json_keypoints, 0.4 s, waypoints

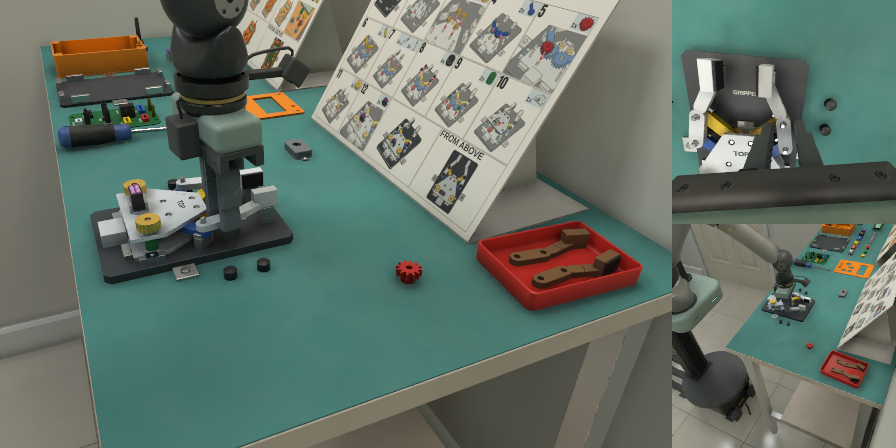R 540 137 44, 0 0 -100, 17 -99 0, 23. Camera 410 -401 363, 38 77 -52, 90 -43 3
{"arm": {"points": [540.0, 137.1, 164.3, 536.2, 158.4, 44.3, 543.6, 115.7, 44.3]}}

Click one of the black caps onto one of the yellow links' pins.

{"arm": {"points": [539.2, 136.4, 176.4, 535.6, 157.7, 56.4, 542.6, 115.0, 56.4]}}
